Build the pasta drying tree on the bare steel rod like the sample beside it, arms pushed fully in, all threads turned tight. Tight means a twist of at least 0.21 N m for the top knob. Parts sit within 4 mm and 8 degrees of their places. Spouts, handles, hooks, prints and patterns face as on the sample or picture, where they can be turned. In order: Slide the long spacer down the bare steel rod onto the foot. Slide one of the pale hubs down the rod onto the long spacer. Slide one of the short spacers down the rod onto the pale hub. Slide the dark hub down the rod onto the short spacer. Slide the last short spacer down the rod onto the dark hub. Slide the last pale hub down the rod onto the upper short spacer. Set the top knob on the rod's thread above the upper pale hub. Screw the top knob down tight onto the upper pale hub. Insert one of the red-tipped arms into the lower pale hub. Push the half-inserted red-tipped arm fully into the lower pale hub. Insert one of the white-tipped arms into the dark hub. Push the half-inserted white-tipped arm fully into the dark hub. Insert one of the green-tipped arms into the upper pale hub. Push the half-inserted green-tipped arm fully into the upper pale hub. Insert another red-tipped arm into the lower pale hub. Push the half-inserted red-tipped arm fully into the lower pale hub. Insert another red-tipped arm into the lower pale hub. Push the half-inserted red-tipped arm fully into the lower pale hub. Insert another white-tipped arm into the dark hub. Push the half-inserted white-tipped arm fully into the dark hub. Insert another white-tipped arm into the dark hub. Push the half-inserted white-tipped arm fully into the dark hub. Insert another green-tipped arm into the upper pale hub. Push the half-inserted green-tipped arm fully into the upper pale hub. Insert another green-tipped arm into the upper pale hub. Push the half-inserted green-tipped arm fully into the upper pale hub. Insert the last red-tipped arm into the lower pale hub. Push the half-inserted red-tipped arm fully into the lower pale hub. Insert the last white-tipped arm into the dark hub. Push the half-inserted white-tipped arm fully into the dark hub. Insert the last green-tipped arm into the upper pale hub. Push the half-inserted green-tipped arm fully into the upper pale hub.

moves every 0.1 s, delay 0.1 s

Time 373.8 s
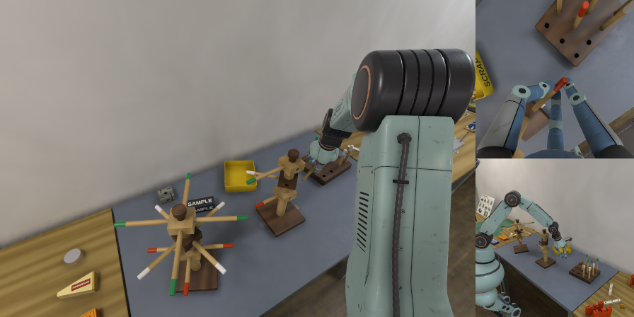C542 R574641401505595529573517434017t500491646i514516656m485512656e552527316 E471542

R496501481487507511500
R493501480487507511500
R491500481489506510500
R488500483492504507500
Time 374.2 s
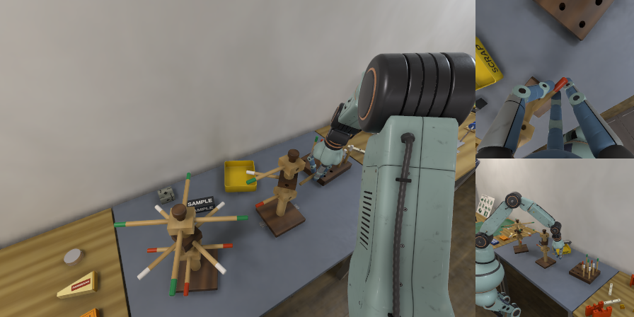C542 R571641391490599511563515424017t500491646i514516656m485512656e555528318 E471542

R486500486495503504500
R487500491497501502500
R491500495499500501500
hold
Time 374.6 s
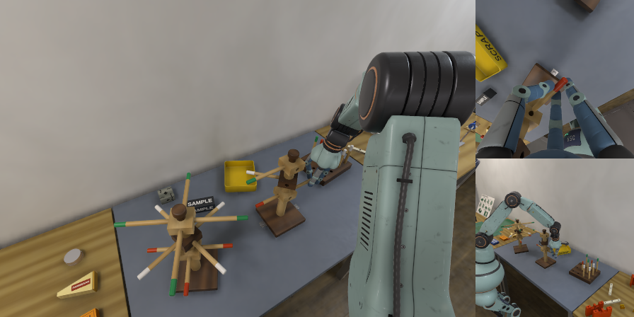C542 R566641385483599503558513420017t500491646i514516656m485512656e554527317 E471542

hold
R500500500
hold
hold
R499500499
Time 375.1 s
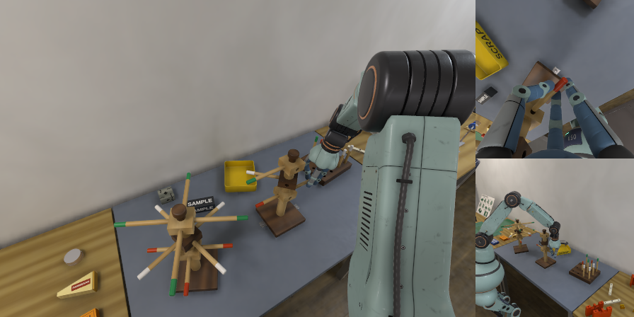C542 R565641385483598503558513420017t500491646i514516656m485512656e553527316 E471542

hold
R498499498499500501500
R497499498
R497501497
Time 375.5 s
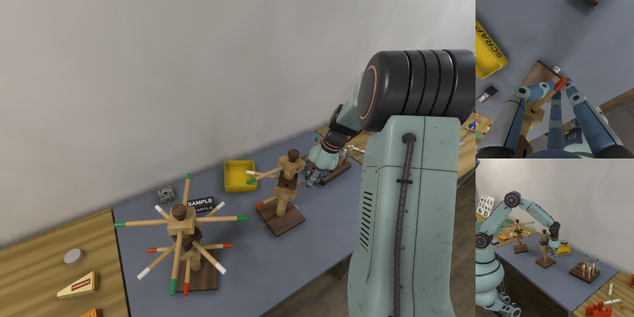C542 R564641384482598502558513420017t500491646i514516656m485512656e553527316 E471542

R496502497500500501500
R496501497
R496499496
R496499495
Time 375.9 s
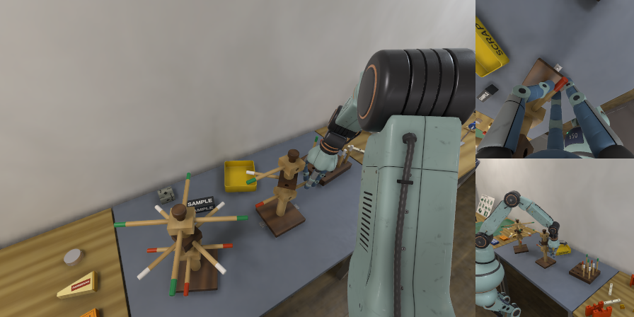C542 R563641383481598503558513420017t500491646i515516656m486512656e553527316 E471542

R497500494
hold
hold
hold
Rt500495499
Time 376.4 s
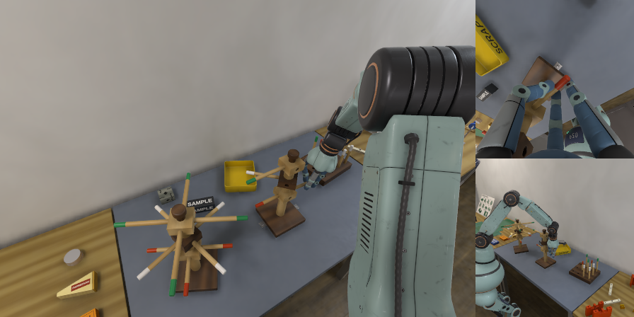C542 R562641382481598503558513420017t500491646i515517656m486511656e552526315 E471542

hold
Rt500495499
Rt500495499
Rt500494499m501498500
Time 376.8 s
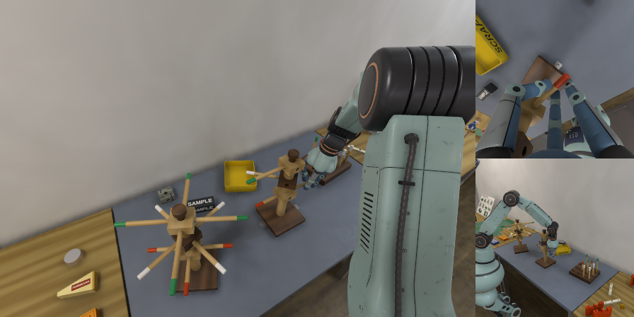C542 R562641381481598502558513420019t500485645i515514656m485509656e552526315 E471542

R500500500t500492500m500499500
Rt500490501
Rt500489502
hold
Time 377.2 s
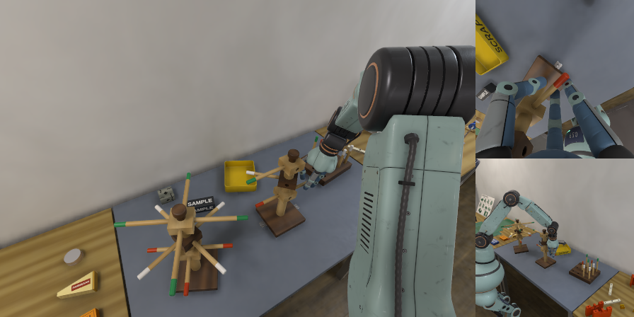C542 R562641381481598502558513420025t500475646i515513656m486509656e552526315 E471542

hold
R501500499t500499500
R504500499
R511501503
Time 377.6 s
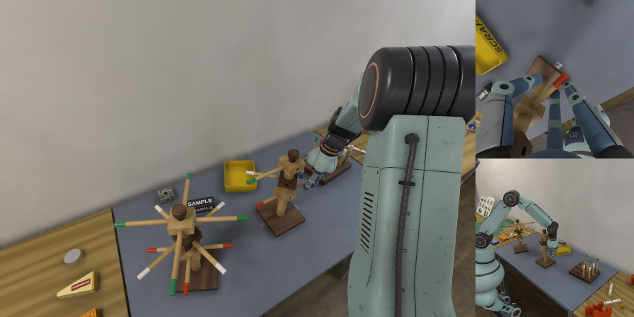C542 R562641381481598502558513420029t500469647i514513656m485508656e552525315 E471542

R519501507
R523501511t500499500
R522501511
R514501507
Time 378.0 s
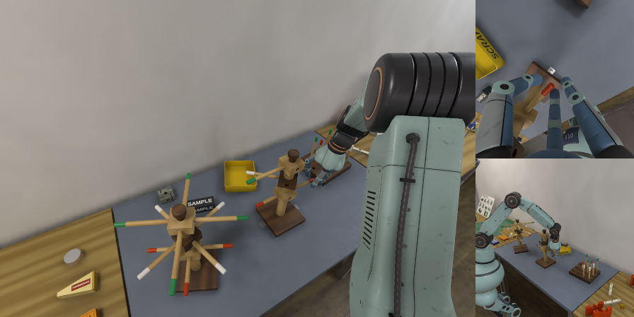C542 R570642384481598502558513420029t500469646i514513656m485508656e556528317 E471542

hold
hold
hold
hold
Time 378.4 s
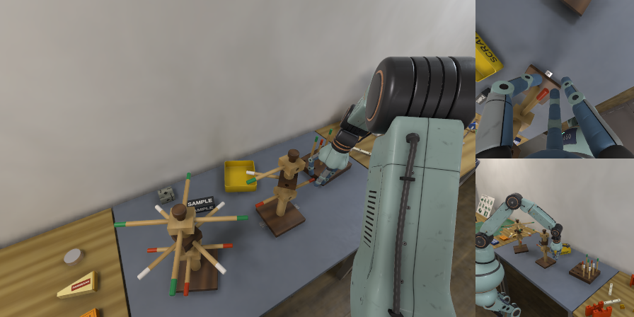C542 R573642385481598502558513420029t500468646i514513656m485508656e558529318 E471542

R501500497500502500500
R503500494499504500500
R504501490498507500500
R504502487498509500500
